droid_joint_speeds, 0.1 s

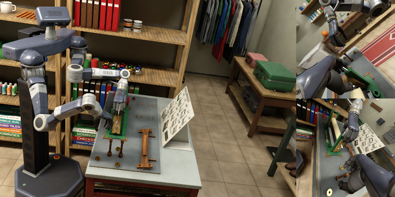R joints 32 54 -32 80 67 -105 -49, 523 -187 197, -2 0 -100, 30 95 0, 42, tips 15 18 124, 21 75 125, 3 76 125, -12 76 122, -27 78 109. L joints -54 87 92 92 -45 -100 -104, 502 23 188, 4 -10 -99, -36 93 -11, 43, tips 15 -18 125, 21 -76 126, 4 -75 125, -13 -76 122, -28 -78 109. Torso joints 586. Base. Camera 1176 -1372 1114, -29 84 -46, 91 39 14

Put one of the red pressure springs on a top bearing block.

[0.00, -0.01, 0.00, 0.00, -0.01, 0.01, -0.01, 0.56, 0.000, 0.000, 0.000, 0.000, 0.000, 0.000, 0.000, 0.000, 0.000, 0.000, 0.000, 0.000, 0.000, 0.000, 0.000, 0.02, 0.26, -0.37, 0.01, -0.23, -0.29, 0.22, 0.56, 0.000, 0.000, 0.000, 0.000, 0.000, 0.000, 0.000, 0.000, 0.000, 0.000, 0.000, 0.000, 0.000, 0.000, 0.000, 0.006, 0.000, 0.000, 0.00]
